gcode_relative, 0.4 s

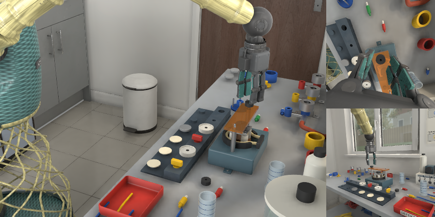R 932 -231 181, 1 0 -100, 57 -82 1, 44. Camera 680 -1482 747, -1 90 -45, 100 2 1

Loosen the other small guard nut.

G91 G1 X-0.9 Y-1.8 Z-0.4
